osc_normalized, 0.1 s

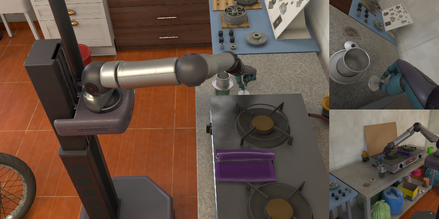R 614 241 117, 17 -12 -98, 59 81 1, 0, tips 15 35 124, 16 58 125, 6 44 67, -10 40 59, -21 39 53. Base. Camera 371 -924 1187, -7 70 -72, 100 2 -8

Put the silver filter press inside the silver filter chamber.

[-0.054, 0.029, 0.130, 0.001, -0.002, 0.052, 1.00, 0.000, 0.000, 0.000, 0.000, 0.000, 0.000, 0.000, 0.000, 0.000, 0.000, 0.000, 0.000, 0.000, 0.000, 0.000, 0.000, 0.000, 0.000]
